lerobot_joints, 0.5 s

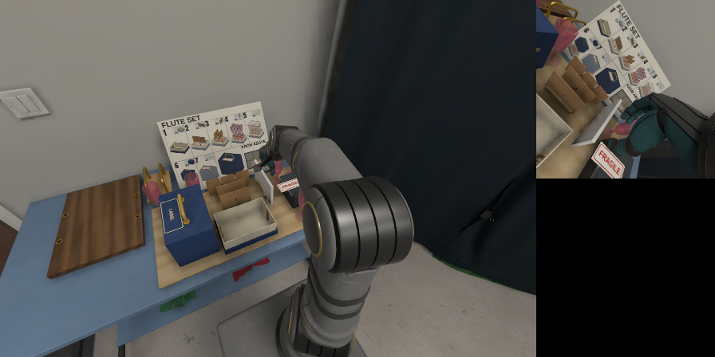R joints 37 0 21 115 9 26 -24, 487 -101 1034, 3 -13 -99, 100 -1 3, 38, tips 13 14 104, 18 65 105, 3 65 105. Torso joints 537. Base. Camera 13 124 1512, 64 -30 -71, -42 -91 0
{"j1.pos": 37.1, "j2.pos": -0.3, "j3.pos": 21.3, "j4.pos": 115.4, "j5.pos": 8.8, "j6.pos": 26.2, "j7.pos": -24.0, "grip.pos": 47, "thumb_x.pos": 13.0, "thumb_y.pos": 14.4, "thumb_z.pos": 104.4, "index_x.pos": 17.7, "index_y.pos": 64.6, "index_z.pos": 105.3, "middle_x.pos": 3.5, "middle_y.pos": 65.3, "middle_z.pos": 105.1, "t1.pos": 537.3, "forward.pos": 0.0, "left.pos": 0.0, "turn_left.pos": 0.0}

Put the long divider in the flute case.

{"j1.pos": 7.5, "j2.pos": 22.8, "j3.pos": 9.3, "j4.pos": 100.1, "j5.pos": -42.6, "j6.pos": 20.3, "j7.pos": 31.9, "grip.pos": 41, "thumb_x.pos": 13.1, "thumb_y.pos": 16.5, "thumb_z.pos": 104.5, "index_x.pos": 17.7, "index_y.pos": 62.3, "index_z.pos": 105.8, "middle_x.pos": 3.5, "middle_y.pos": 62.9, "middle_z.pos": 105.5, "t1.pos": 537.3, "forward.pos": 0.1, "left.pos": -0.1, "turn_left.pos": 0.0}
